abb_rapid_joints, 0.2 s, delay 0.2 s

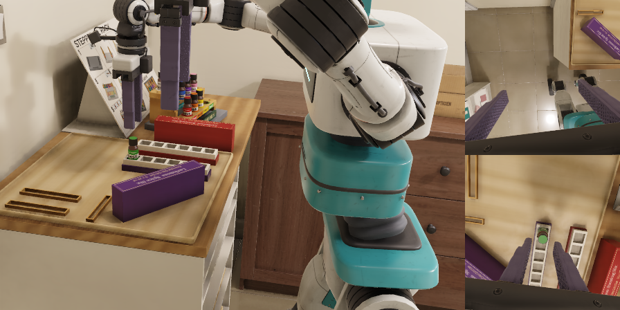R joints 94 37 -89 84 -87 94 55, 527 -207 135, 0 0 -100, -14 -99 0, 40. L joints 140 48 -102 101 -52 109 -125, 370 239 368, 0 0 -100, 0 -100 0, 128. Torso joints 378. Base. Camera 267 1065 631, 1 -91 -41, -100 -4 6
T_ROB_R: MoveAbsJ [94.0,36.9,-88.7,83.6,-87.2,94.4,54.7], vmax, fine, tool0;
T_ROB_R: g_MoveTo 39.7;
T_ROB_L: MoveAbsJ [139.8,48.2,-102.2,100.5,-52.5,108.7,-124.9], vmax, fine, tool0;
T_ROB_L: g_MoveTo 128.0;
Set_torso [378.4];
Set_base [0.0,0.0,0.0];

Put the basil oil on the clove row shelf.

T_ROB_R: MoveAbsJ [93.1,37.6,-88.8,84.3,-87.9,92.9,54.1], vmax, fine, tool0;
